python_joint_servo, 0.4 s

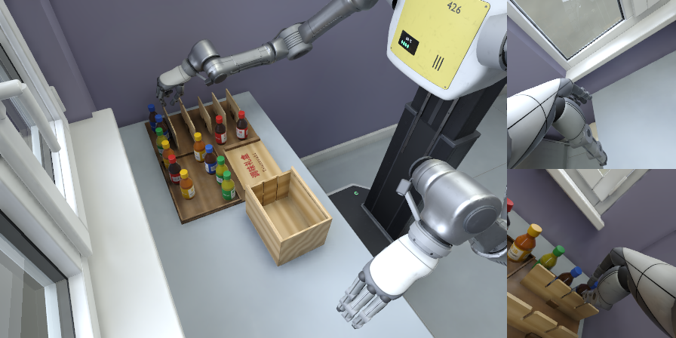R joints 17 36 -11 84 13 -49 17, 708 -497 158, 22 -21 -95, 97 -2 23, 4, tips 16 36 134, 17 65 136, 7 47 81, -11 43 71. L joints 16 37 2 126 28 -102 30, 566 410 333, 0 0 -100, -98 -17 0, 104, tips 9 10 133, 25 -112 135, 7 -113 135, -11 -113 131. Torso joints 842. Base. Camera 867 538 964, -28 -58 -76, -90 43 0
right.servo_j([0.305, 0.621, -0.189, 1.463, 0.229, -0.855, 0.301])
right.gripper.move(0.004)
right.move_thumb(0.016, 0.036, 0.134)
right.move_index(0.017, 0.065, 0.136)
right.move_middle(0.007, 0.047, 0.081)
right.move_ring(-0.011, 0.043, 0.071)
left.servo_j([0.285, 0.641, 0.035, 2.197, 0.480, -1.789, 0.528])
left.gripper.move(0.104)
left.move_thumb(0.009, 0.010, 0.133)
left.move_index(0.025, -0.112, 0.135)
left.move_middle(0.007, -0.113, 0.135)
left.move_ring(-0.011, -0.113, 0.131)
torso.move(0.842)
base.move(0.000, 0.000, 0.000)

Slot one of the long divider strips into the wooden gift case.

right.servo_j([0.314, 0.588, -0.196, 1.371, 0.197, -0.774, 0.299])
right.move_index(0.016, 0.066, 0.135)
right.move_ring(-0.011, 0.043, 0.072)
left.servo_j([0.285, 0.641, 0.036, 2.198, 0.480, -1.789, 0.528])
